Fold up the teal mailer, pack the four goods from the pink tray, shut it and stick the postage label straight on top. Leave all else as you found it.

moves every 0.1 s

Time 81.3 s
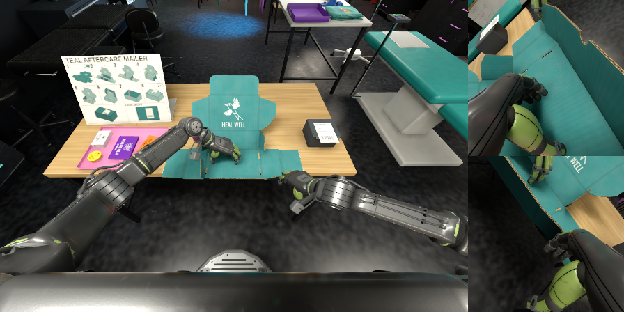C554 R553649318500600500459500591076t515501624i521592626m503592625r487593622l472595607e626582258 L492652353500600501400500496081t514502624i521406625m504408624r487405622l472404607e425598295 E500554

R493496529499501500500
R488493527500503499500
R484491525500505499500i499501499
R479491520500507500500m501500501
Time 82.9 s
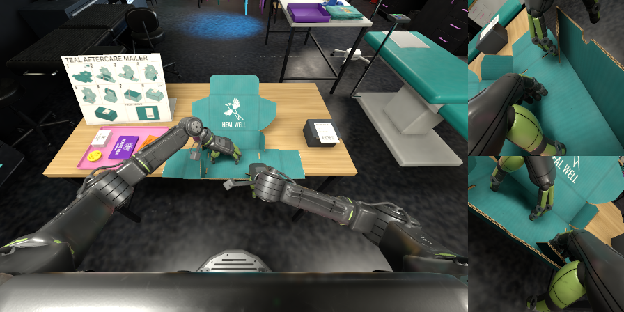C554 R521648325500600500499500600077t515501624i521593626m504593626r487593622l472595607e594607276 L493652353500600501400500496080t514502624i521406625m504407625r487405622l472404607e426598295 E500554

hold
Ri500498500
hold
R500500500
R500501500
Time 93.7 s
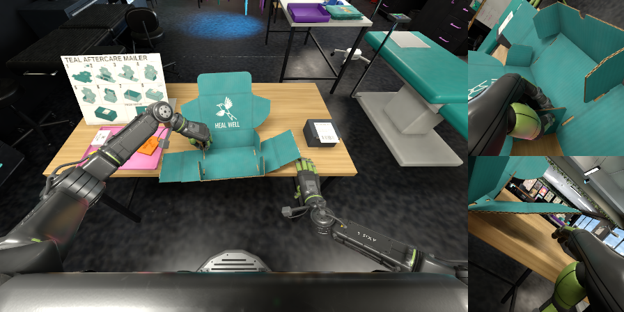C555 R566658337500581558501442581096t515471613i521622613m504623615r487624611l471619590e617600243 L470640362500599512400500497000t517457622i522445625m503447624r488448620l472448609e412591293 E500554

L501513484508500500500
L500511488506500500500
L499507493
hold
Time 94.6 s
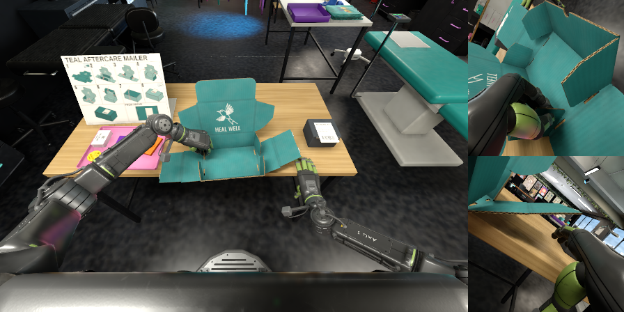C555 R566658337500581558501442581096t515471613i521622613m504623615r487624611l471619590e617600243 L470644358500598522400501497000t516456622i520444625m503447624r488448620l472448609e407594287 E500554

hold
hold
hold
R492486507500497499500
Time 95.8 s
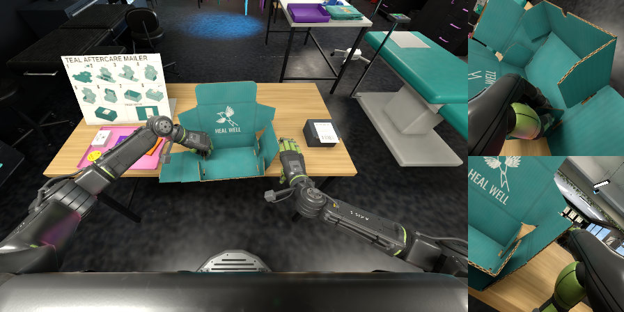C555 R543635342494582557492442581096t515471613i521622613m504623615r487624611l471619590e613601255 L470645357500598522400501497000t516456622i520444625m504447624r488448620l472448609e407595287 E500554

R468489495497500500500e481513516
R471492495497500500500e480513514
R474496495497500499500
R475498496496500499500
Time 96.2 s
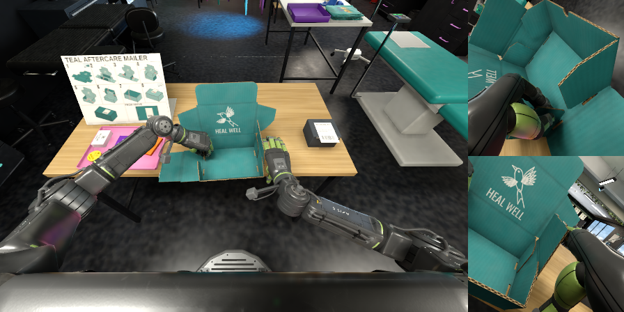C555 R531632340495584554492446584096t515471613i521622613m504623615r487624611l471619590e605607261 L470645357500598522400501497000t516456622i520444625m507446624r488448620l472448609e407595287 E500554

R474502496494500500500t500503502i500496504m500495504r500494504l501498503
R474504497492500500500
R476505498492500499500i502494504m500495504r500495504l501496504
R485504499495499499500t500502501i502495503m500497502r500497502l500496504
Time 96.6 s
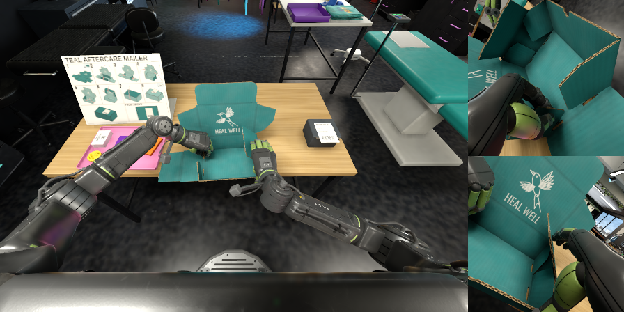C555 R521633339495589546492453588096t515474615i519620616m504618618r487618615l472616593e595612266 L470645358500598522400501497000t516456622i520444625m507447624r489448620l472448609e407595287 E500554

Rt500502502m500498501
Rt500503502
R500500499i502496502m500498501
Rt500506502i502493503m500497501
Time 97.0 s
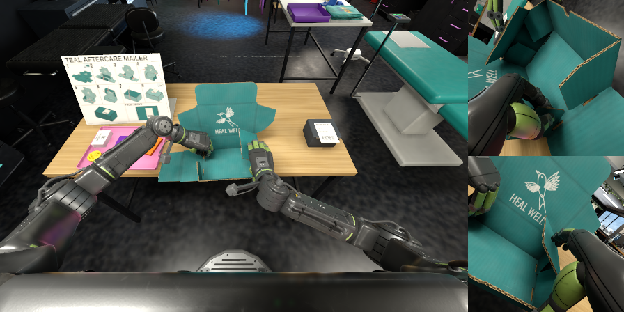C555 R519634339495590544492456589096t515478617i519617617m504616620r487616616l472613596e594612266 L470645357500598522400501497000t516456622i520444625m507447624r489448620l472448609e407595287 E500554

Rt500511504i502490504m500496501 Li499527485m498513493
Rt500499500i503498501m500501499
Rt503495499
Rt501494497i503500500 Lm504511494
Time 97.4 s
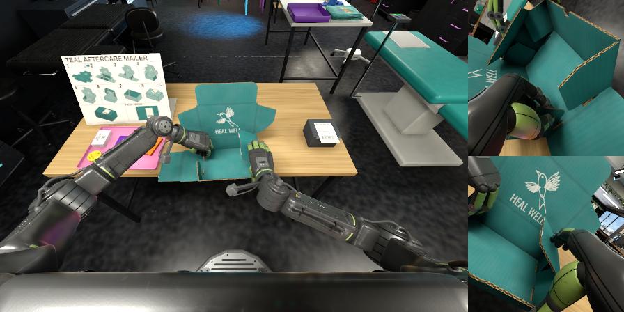C555 R519634339495590544492456589096t516480619i520616618m504615620r487616616l472613596e594612266 L470645357500598521400501497000t516457622i521444625m501448624r488449620l472448609e407595287 E500554

Rt499498499i503499501
Rt498505503i502494504m500495504r500494504l500494504
R499499501501500500500t499511506i501488507m500489506r500488505l500489507
R499498502502500500500i501486507m500488505r500488504l500490507
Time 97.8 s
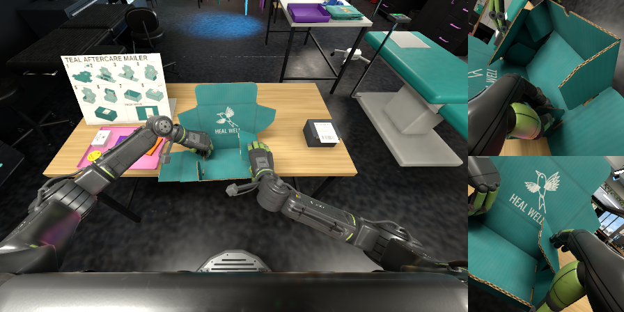C555 R519634339495589545492455589096t514482620i520613621m504610623r487610620l472607600e594612266 L470645358500598522400501497000t517457622i521444625m505447624r489448620l472448609e407595287 E500554

R499499502502500500500t501502501i501484505m500488502r500489502l500491505
R500499503503500500500t501509503i500493503m499500500r500497501l500498502e501498503 L500501499t500468481r499501500
R500499503503499500500m500504499
R500499503503499500500t500510503i500497501m500503500r500499500l500501500
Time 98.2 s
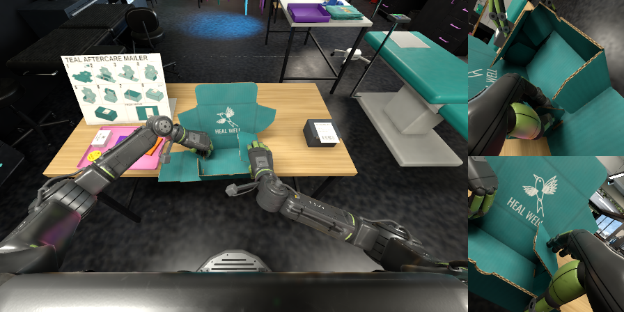C555 R519633341495587548492451587096t515491624i520604625m504604625r487602622l472601604e594612267 L470645358500598522400501497000t516457622i521444625m505447624r488448620l472448609e407595287 E500554

R500498503503500500500t500509502i501494502m500496501r500495500l501496502
R499498503503500500500t500508502i501494502
R499498503503500500500t500508502i501494502
R499498502503500500500t501507501i501495501m500498500
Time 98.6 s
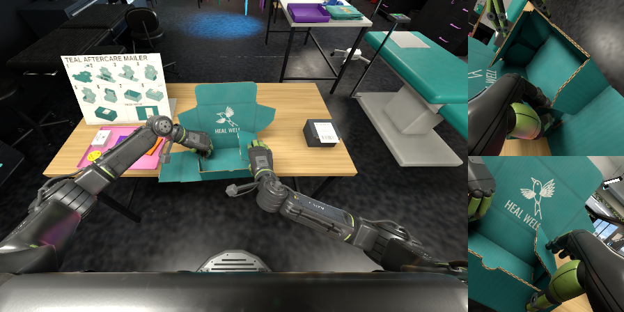C555 R519633342495585552492447585088t514498626i520599626m504601626r487597622l473597606e594612266 L470645358500598522400501497000t516457622i521444625m505447624r487449620l472448609e407595287 E500554

R499498501
Rt501502500i501498500
Rr500499500 Lt500469482r501502500
R499499500t501502500r500498500l500499501
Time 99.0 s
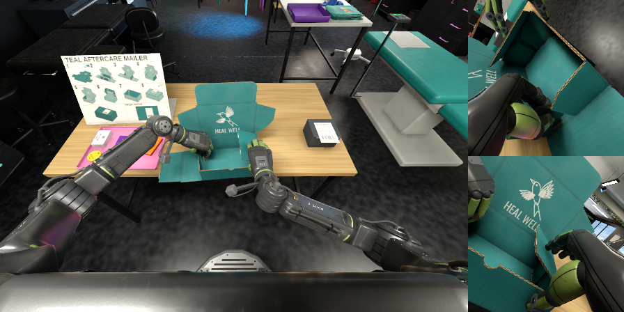C555 R519633343495584554492446584085t514499626i520598626m504600626r487597622l473597606e594612266 L470645358500598522400501497000t516457622i521444625m505447624r487449620l472448609e407595287 E500554

Ri501498500
R499500499499499500500m500499500
R496503496492497499500t501500500i501500500m500500499r500502500l500502499
R494505493486495498500t501495499i501503500m500503500r500506500l499506497
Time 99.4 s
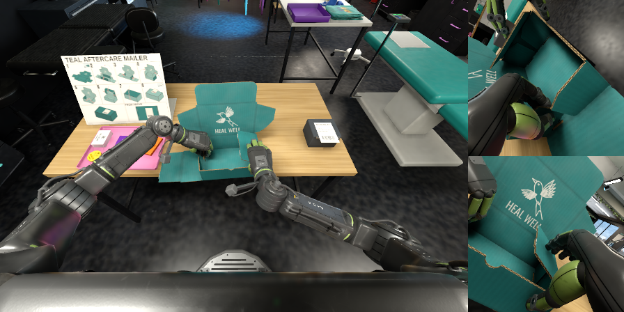C555 R518633342494587550490450586085t515500625i520599625m504599626r488596622l473595607e594612267 L470645358500598522400501497000t517457622i521444625m505447624r488449621l472448609e407595287 E500554

R496505494485491497500t500490498i501504500m500505500r500508500l499507496
R500504497487487497500i501503500r500507500l499507497
R504503500489484497500m500502500
R506503502490483497500r500501500
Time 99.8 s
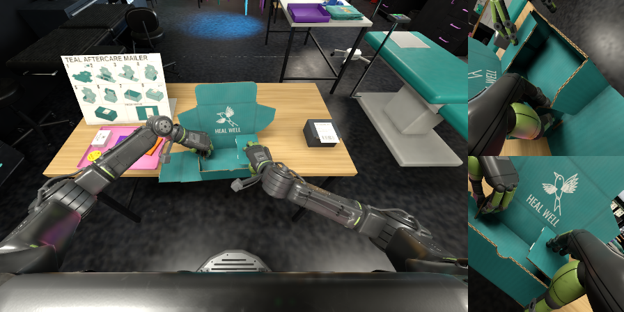C555 R517635340492595531473468591096t515490624i521604625m503605625r487605622l472602604e598606272 L470645358500598522400501497000t517457622i521444625m505447624r488449621l472448609e407595287 E500554

R506503503491483497500e520474515
R506502504492483497500m501499500e517474515
R507501504494483496500e515474514 Lt499469483r500503499
R508500504494482496500m501498500
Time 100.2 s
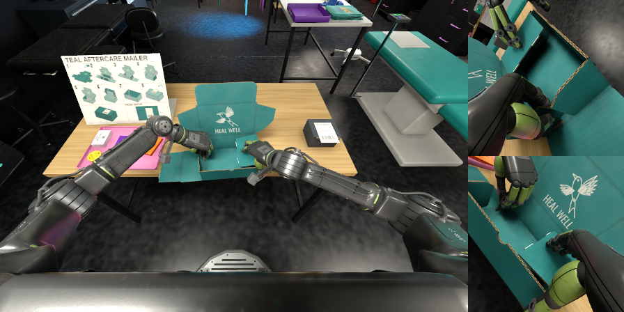C555 R520636342490598519449479583096t515490623i521604625m504606625r487605622l472603603e606595278 L470645358500598522400501497000t516457622i521445625m505447624r488449621l472448609e407595287 E500554

R508500505495482496500
R507499506495482497500
R506499506495482497500m500498501
R505499506495482496500
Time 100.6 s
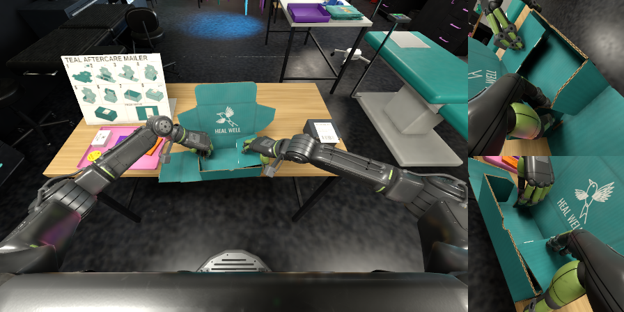C555 R523636344491599510427487568096t515490623i521604625m505605625r487605622l472603603e610584284 L470645357500598522400501497000t516457623i521445625m505447624r488450621l472448609e407595287 E500554

R505499507495481496500
R504499508496481497500
R503500510497481497500
R502500511498481497500m499499501
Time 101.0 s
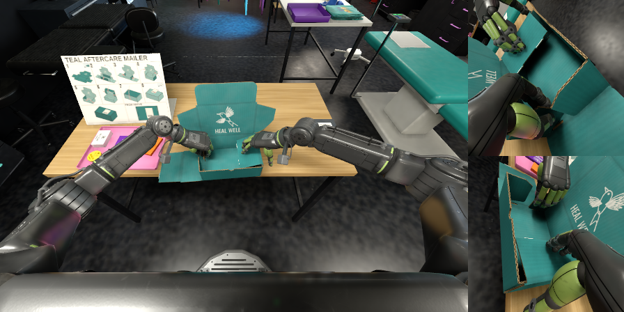C555 R525636348495600503411494545096t515490623i521604625m505604625r487605622l472603603e608578290 L470645357500598522400501497000t516457623i521445625m505447624r488450621l472448609e407595287 E500554

R501500513499481497500
R502499514499481497500
R502500514499481497500
R502500514499482497500
